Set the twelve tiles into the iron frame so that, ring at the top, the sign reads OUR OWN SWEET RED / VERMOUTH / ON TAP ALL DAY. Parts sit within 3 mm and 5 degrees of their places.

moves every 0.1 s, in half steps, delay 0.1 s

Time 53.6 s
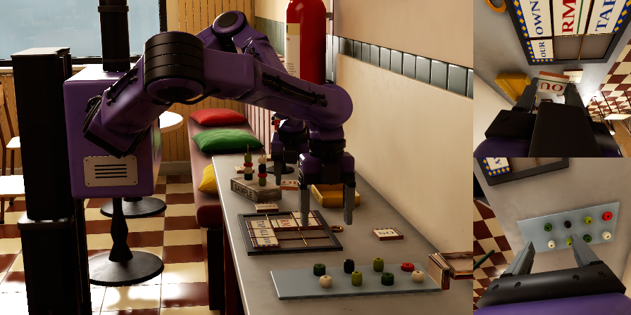C514 R541611561500600500600500508072e476530513 L532618656505593536403496525054e498528706

L484502367497618510500e526540455
L484506367497616510500e527552460
L486518376495612509500
L487534393495604509500
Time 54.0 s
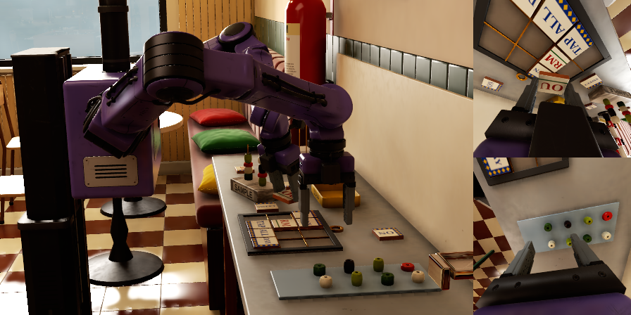C514 R541611561500600500600500508072e476530513 L528618632523594525445491583054e502535696

L491548427494582507500
L496554462495556505500e516560502
L499550487497528503500e511550511
L500540500e507534504
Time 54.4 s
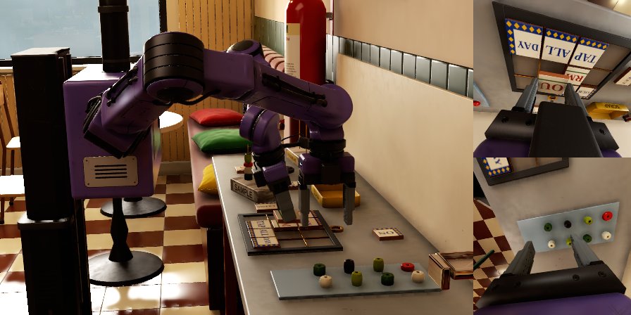C514 R541611561500600500600500508072e476530513 L526626620527596511489492599054e506546693

L501526502500502500500
L499514502
L500506500
hold
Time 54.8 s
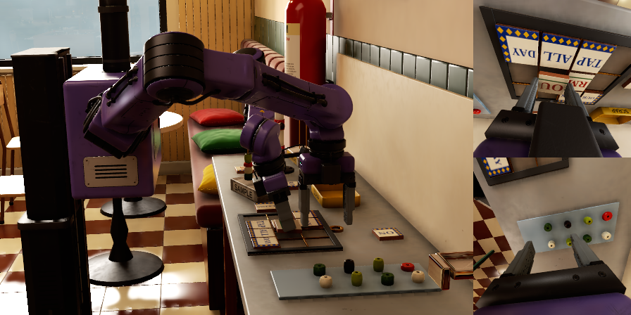C514 R541611561500600500600500508072e476530513 L527631620527596510492492599054e507550693

hold
hold
L499508502
L498516501499500498500
L498516501
